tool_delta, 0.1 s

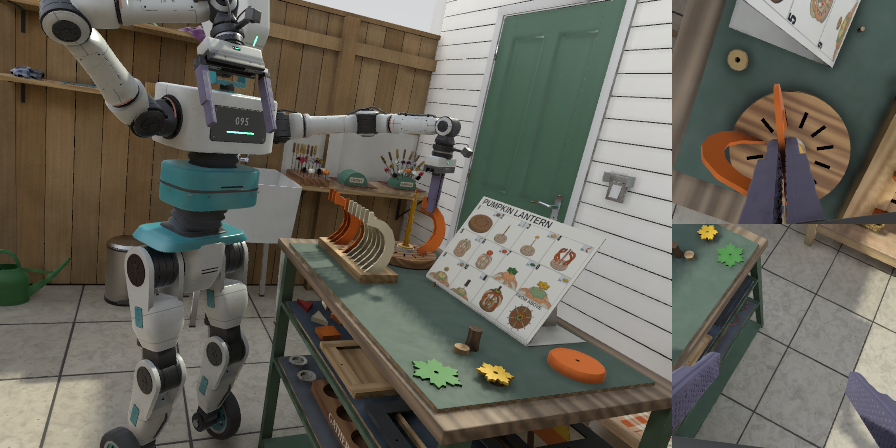R -183 58 976, 33 87 -38, -75 0 -67, 128. L 351 259 1474, 1 100 0, -62 0 -79, 5. Base. Camera 459, 4 24 97, 99 -16 0

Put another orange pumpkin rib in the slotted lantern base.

R500500500 L500500503500500500495 B500500500
